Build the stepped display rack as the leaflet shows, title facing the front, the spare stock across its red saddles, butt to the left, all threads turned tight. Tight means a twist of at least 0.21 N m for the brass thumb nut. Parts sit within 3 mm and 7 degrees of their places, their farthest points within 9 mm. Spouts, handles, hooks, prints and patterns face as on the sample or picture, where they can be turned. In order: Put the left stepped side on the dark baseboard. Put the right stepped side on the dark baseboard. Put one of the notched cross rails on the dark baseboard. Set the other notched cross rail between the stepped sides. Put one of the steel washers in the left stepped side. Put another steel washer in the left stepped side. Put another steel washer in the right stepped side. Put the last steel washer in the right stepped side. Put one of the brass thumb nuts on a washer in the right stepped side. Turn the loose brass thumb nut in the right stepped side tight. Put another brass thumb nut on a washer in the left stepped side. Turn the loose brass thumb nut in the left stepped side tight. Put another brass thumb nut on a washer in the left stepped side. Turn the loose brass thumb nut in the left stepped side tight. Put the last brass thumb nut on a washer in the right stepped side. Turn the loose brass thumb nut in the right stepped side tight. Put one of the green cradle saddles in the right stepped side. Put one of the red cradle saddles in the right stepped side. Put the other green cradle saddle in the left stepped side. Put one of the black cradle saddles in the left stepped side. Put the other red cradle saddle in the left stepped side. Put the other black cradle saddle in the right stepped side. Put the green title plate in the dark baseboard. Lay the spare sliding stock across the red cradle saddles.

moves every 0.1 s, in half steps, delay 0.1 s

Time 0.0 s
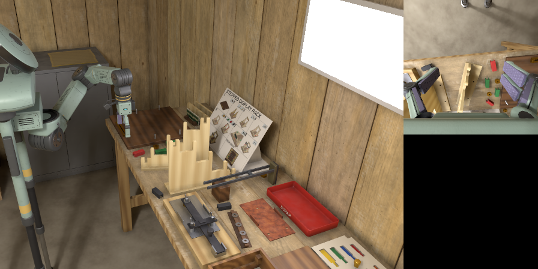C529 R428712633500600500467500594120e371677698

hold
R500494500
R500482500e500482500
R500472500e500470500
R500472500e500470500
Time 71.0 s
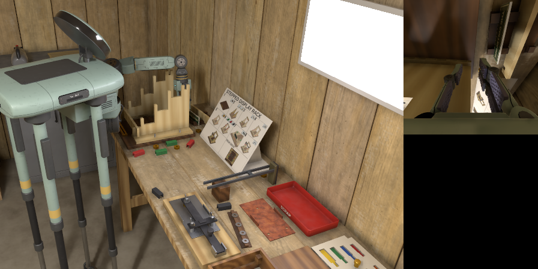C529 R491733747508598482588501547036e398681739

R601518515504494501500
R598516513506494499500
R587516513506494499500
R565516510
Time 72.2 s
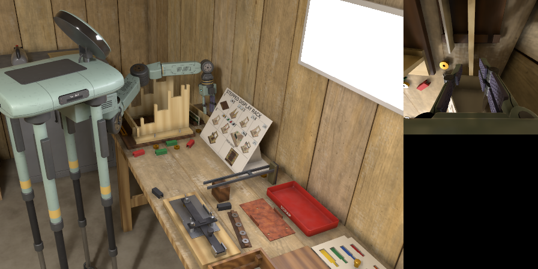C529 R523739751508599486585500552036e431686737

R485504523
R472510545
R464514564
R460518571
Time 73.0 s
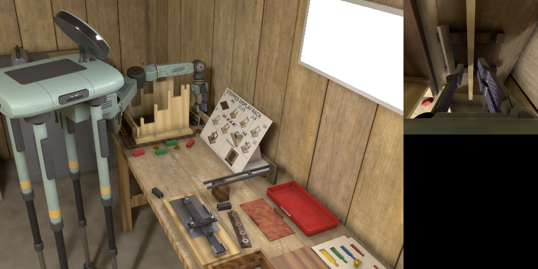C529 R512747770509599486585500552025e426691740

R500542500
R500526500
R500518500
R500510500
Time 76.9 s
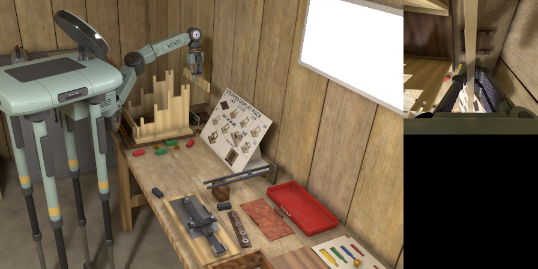C529 R504701771508599486586500550011e425671736

B513536500
B512534500
R500500500 B511531500
B509526500
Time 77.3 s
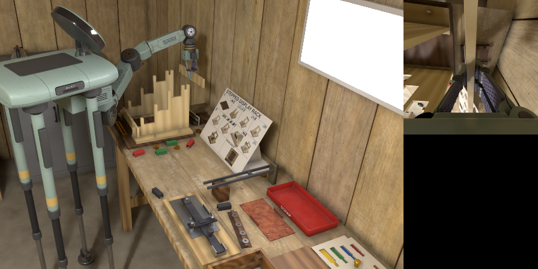C529 R497701786508599486586500550011e418671750

B506518500
B503508500
hold
hold
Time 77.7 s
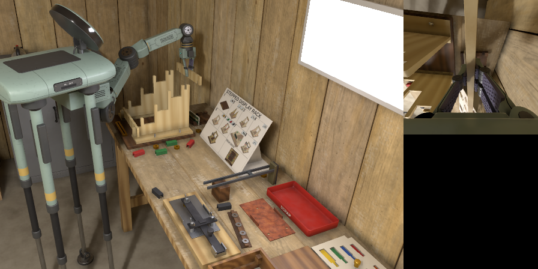C529 R493701792508599486586500550011e414671758

hold
hold
hold
hold
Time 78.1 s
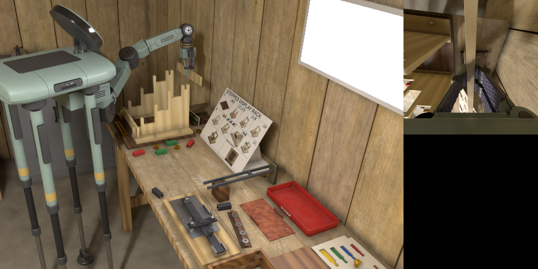C529 R494701792508599486586500550011e415671758

R496488491500502500500
R492474480
R488454461500504500500
R481438445
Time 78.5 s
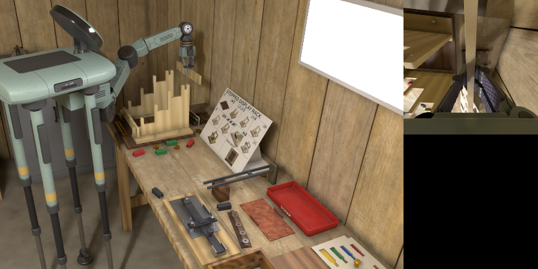C529 R493698789508599486587500549011e413669758

R462438439500504500500
R442448438500508500500e434482502
R423464447498508500500e420494510
R419480456498508502500e417496507
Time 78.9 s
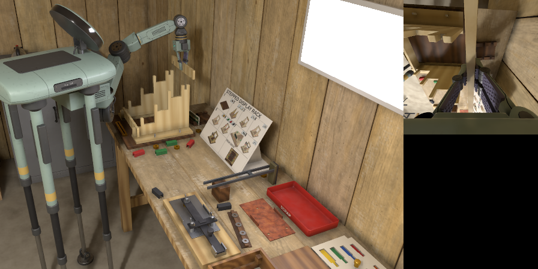C529 R483686776508599487589499545011e403663756

R437496470498506502500
R461506481498504502500
R483508494
hold
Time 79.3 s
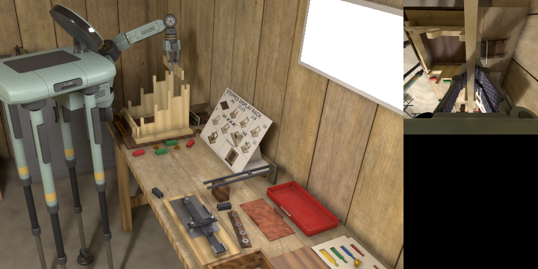C529 R472685770507599486591500542011e389662757

hold
hold
R504500489
R512500474e507510506
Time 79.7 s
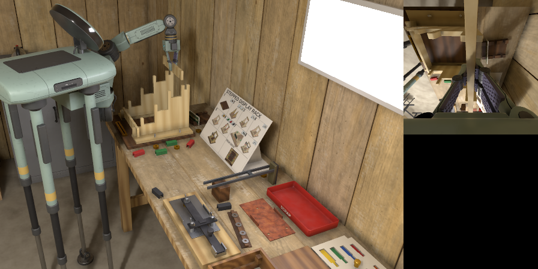C529 R472685770507599486591500542011e388662757

R522502454e516518510
R529504441e519510506
R528504447498500500500
R521504461
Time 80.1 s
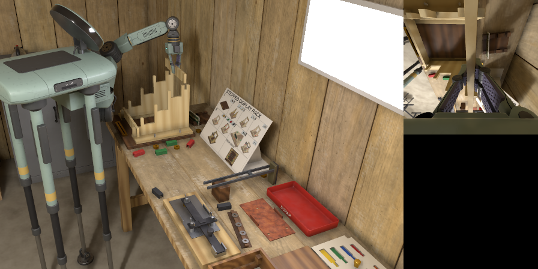C529 R477686759506599486591500542011e391664758

R510510482
R502516492
R498516500
R500512502
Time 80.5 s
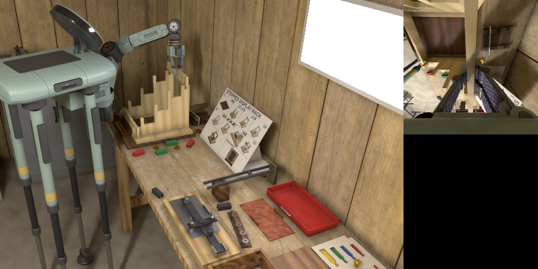C529 R479689755507599485591500542011e392665758

R500508500
hold
R500502500
hold
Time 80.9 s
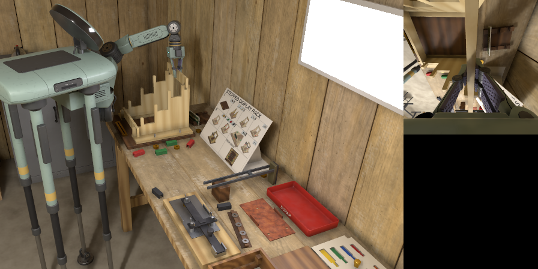C529 R479690756507599485591500542011e392665759

hold
R502504500
R502508500
R502512500
R500514500
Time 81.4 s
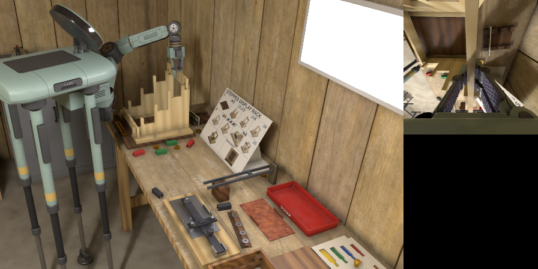C529 R479691756507599485591500542012e392666759

R500516500
R500516500
R500516500
R500514500
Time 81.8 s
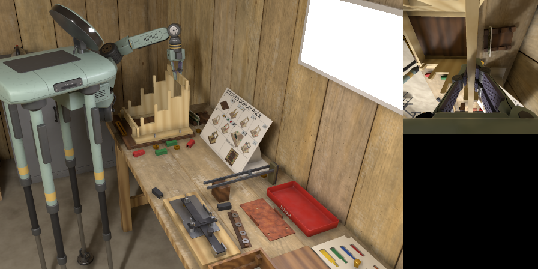C529 R479694756507599485591500542012e391667760

R500510500
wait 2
R500498500500498500500
R500494500502498500500
hold
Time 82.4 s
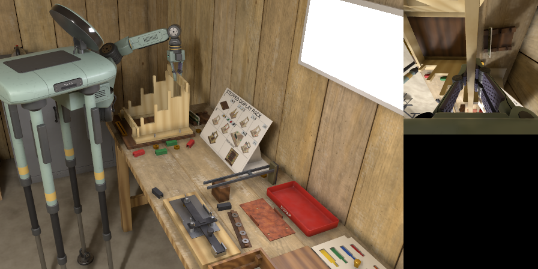C529 R479695756507599486591500542011e390667760

hold
R498498502
R498500502498500500500
R498502500496500499500
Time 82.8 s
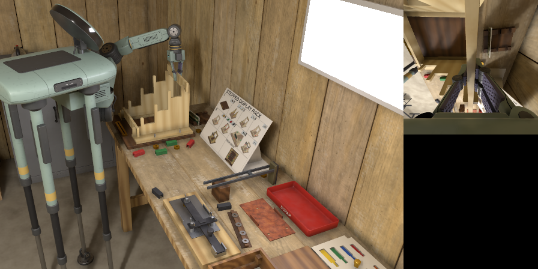C529 R479694756507599486590500543011e390667760

R500504498494500499500
hold
hold
R500504500497500497500
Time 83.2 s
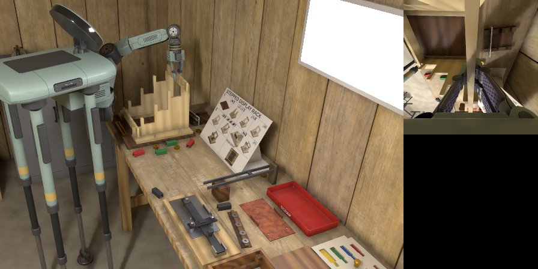C529 R479695756507598484590500543011e390668760

R500506500493500496500
R500508500
R500508500492500498500
hold
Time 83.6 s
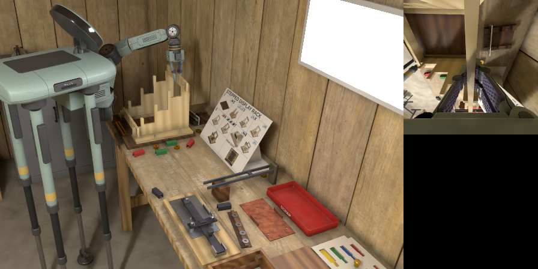C529 R479695756509598482590499543012e389669761

hold
R500506498
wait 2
R500506498498498500500
hold
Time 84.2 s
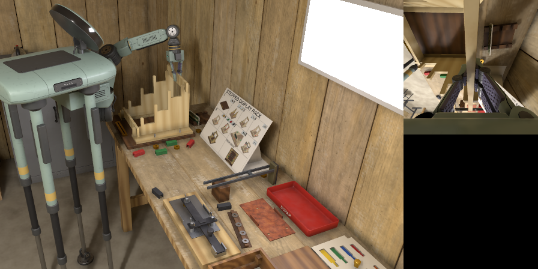C529 R479695756510598481590499543011e389669761

R498508498
R498510498496498499500
R498512498
R500514498496500501500
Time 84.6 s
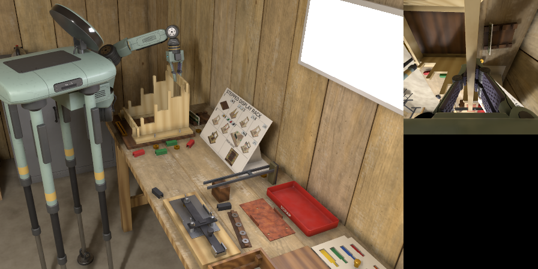C529 R479696756511597480590499543011e389670761

hold
hold
R500510500
R500512500496500499500
R500516500
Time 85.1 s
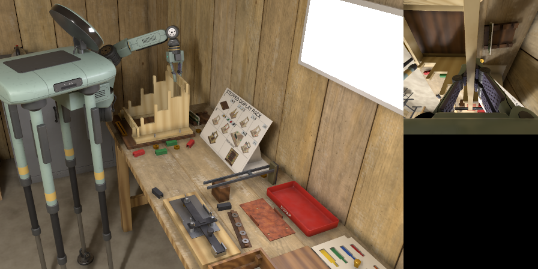C529 R479696756511597479590499543011e389670762

R500518500494500499500
R500518500
hold
R500506498
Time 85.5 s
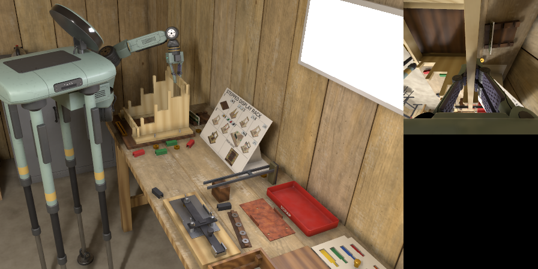C529 R478698756512597477590500543012e388672762

hold
R500506498
R500510498
R500514498498500500500
R500520498496500499500
R500524498
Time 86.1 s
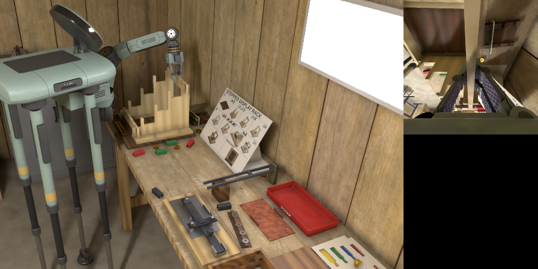C529 R478699756512596476590499543012e387673763

R500520498
R500518498
hold
hold
R500510498502500502516
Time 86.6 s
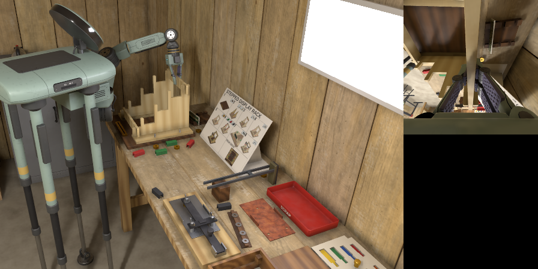C529 R478700756513596475590499543011e387674763

R500504498
R500502498
hold
hold
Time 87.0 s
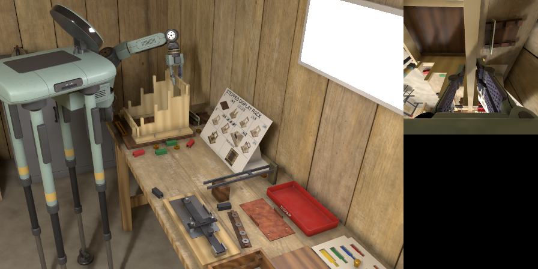C529 R478700756512596475590500543027e387674763

hold
R502488500
R500470500
R500448500
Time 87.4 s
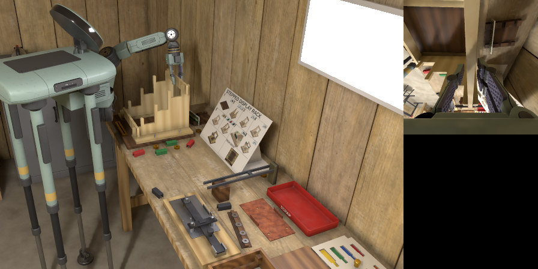C529 R479698756512596475590500543028e387673763

R500436500500500500514
R500446498
R503464497
R517476485
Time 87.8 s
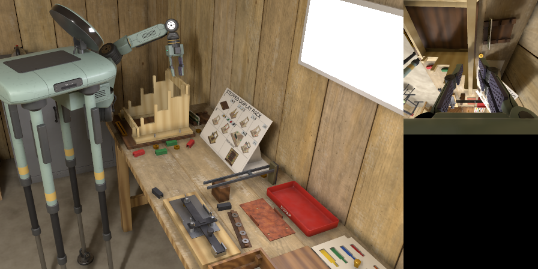C529 R479687756512596475590499543037e390668760

R535482471
R553486454502498502500e553490489
R568488441e575504494
R574494432e580506490
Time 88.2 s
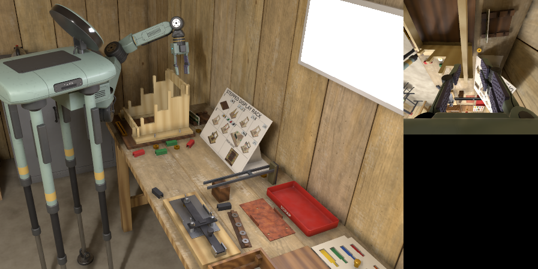C529 R487683748511596476590500544042e398665758

R575500428502498500500e569498482
R569512425e569506484
R563526424e567520492
R552546427502498500500e550524496
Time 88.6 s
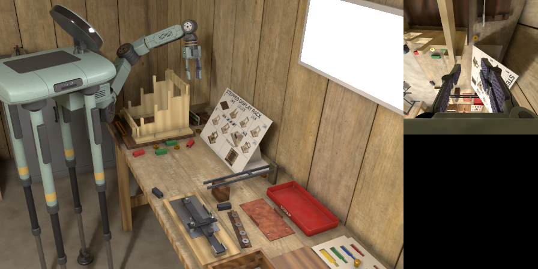C529 R503684732511597477590500544042e414665755

R539560431
R530566435504498501500
R525564442
R517548457502498500500
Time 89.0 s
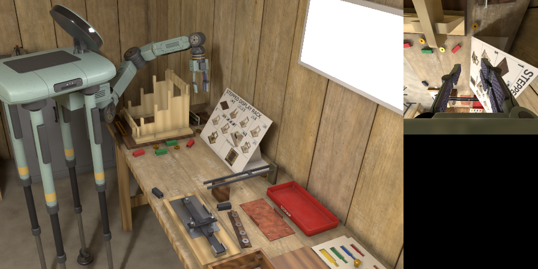C529 R511696718510597480589500546042e424669754

R510528473
R504512489
hold
hold
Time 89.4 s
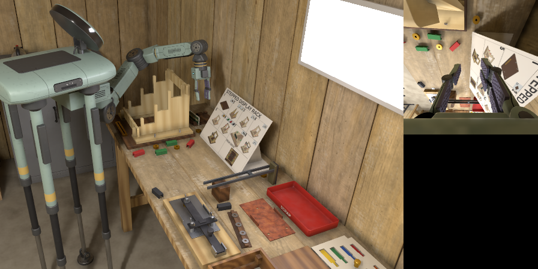C529 R513702713510597480589500546042e426671754

hold
B499498498
B495493493
B489486485
B484479477
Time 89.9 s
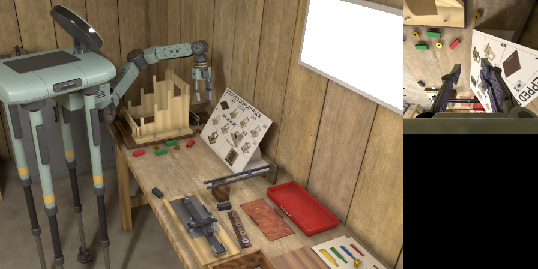C529 R515702709510597480589500545042e427671752

B479473470
B475469465
B472465461
B470462457
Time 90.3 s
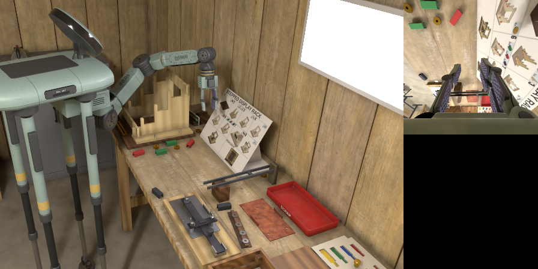C529 R522702677508597479593500536042e438671731

B470462457
B469462456
B471464459
B474468463
